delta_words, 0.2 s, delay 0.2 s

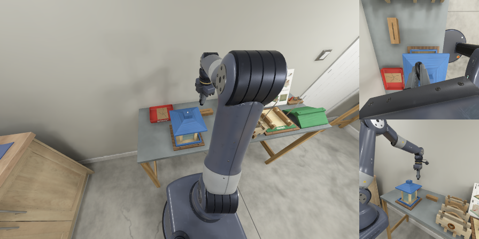R 130 458 526, 1 100 1, 46 0 -89, 8. Base. Head -12 50. Camera 756, 0 77 64, 100 0 0

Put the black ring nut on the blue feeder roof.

R left 71 up 16 near 39 ccw 7 close 8 B500500500 E500500
